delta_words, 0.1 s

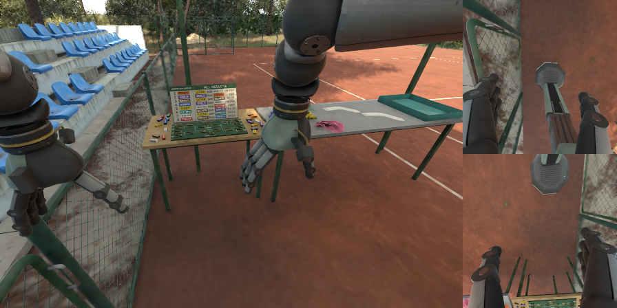R 104 286 333, 0 100 0, -98 0 -18, 126, tips 0 -75 145, 23 74 147, 0 74 147, -23 74 147. L -284 295 244, 0 100 0, 98 0 18, 126, tips 0 76 145, 23 -74 147, 0 -74 147, -23 -74 147. Base. Head -10 34. Camera 834, 0 56 83, 100 0 0

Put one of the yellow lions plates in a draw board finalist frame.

R near 1 tipaway 0 L near 1 tipaway 0 B539498500
